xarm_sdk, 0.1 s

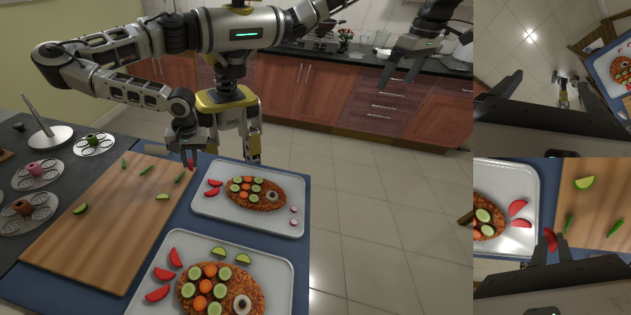R 294 -267 885, 0 0 -100, -34 -94 0, 20. L 439 321 1123, 0 0 -100, 0 -100 0, 110. Base. Camera 776 -356 1357, -65 34 -68, 42 90 5
right.set_servo_cartesian([293.9, -267.4, 884.7, 179.9, -0.2, -19.9])
right.set_gripper_position(154)
left.set_servo_cartesian([439.1, 321.4, 1122.7, -179.9, -0.1, 0.0])
left.set_gripper_position(850)
base.move(0.0, 0.0, 0.0)

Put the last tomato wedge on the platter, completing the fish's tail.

right.set_servo_cartesian([308.4, -219.9, 879.7, 180.0, 0.3, -8.9])
right.set_gripper_position(146)
left.set_servo_cartesian([439.2, 321.6, 1122.2, -180.0, 0.0, 0.0])
base.move(-0.1, 0.1, 0.0)
